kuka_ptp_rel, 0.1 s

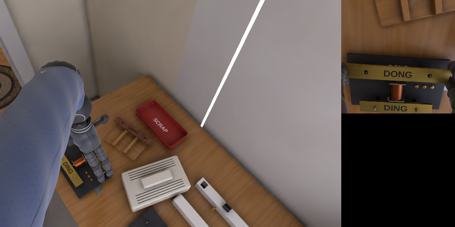R joints 117 29 -121 125 -62 9 -113, 609 -100 35, 1 1 -100, 42 -91 0, 152, tips 0 -96 174, 15 95 176, -15 95 176. Torso joints 459. Base. Camera 655 -484 784, 29 52 -80, 94 -29 15

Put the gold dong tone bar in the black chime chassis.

PTP_REL {A1 -0.18, A2 0.00, A3 -0.07, A4 -0.03, A5 0.05, A6 -0.21, A7 -0.04}
SET_thumb({thumb_x 0.0, thumb_y -1.3, thumb_z -1.4})
SET_index({index_x 0.0, index_y 1.3, index_z -1.2})
SET_middle({middle_x 0.0, middle_y 1.2, middle_z -1.2})
